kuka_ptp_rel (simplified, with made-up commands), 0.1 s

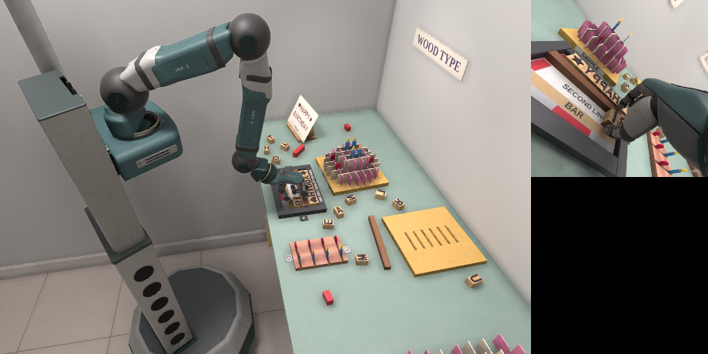R joints 38 64 129 -64 -7, 410 -260 32, 14 -21 -97, 83 -52 23, 22, tips 16 22 124, 16 72 125, 6 45 63. Torso joints 817. Base. Camera -128 -844 824, 44 61 -66, 79 -62 -5

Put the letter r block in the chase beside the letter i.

PTP_REL {A1 0.01, A2 -0.82, A3 0.55, A4 0.26, A5 -0.01}
GRIP(23.0)
SET_middle({middle_x 0.0, middle_y 0.3, middle_z 1.1})
